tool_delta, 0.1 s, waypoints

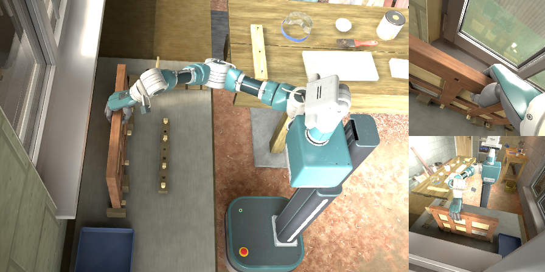R -174 1329 805, -10 98 -16, -99 -10 0, 12, tips 15 33 124, 20 61 125, 5 58 125, -12 59 122, -27 75 110. Base. Camera 1615, 8 86 50, 100 -10 0

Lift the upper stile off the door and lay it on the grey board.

R500499497501500500488t503526489i500484494m500493497r500495498l500499500 B500500500
